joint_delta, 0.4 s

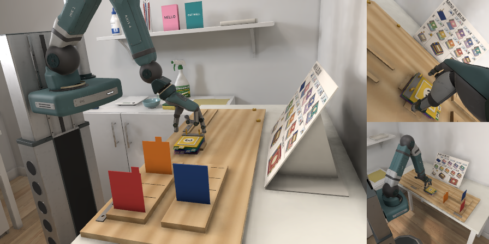R joints -17 31 135 -22 2, 477 146 74, -2 2 -100, 96 26 -1, 59, tips 16 -3 125, 15 98 126, 6 44 70. Torso joints 723. Base. Camera 992 -650 414, -53 79 -31, 84 53 -9

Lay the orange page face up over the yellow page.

R609436530512368503t499498500i500501500m500500504
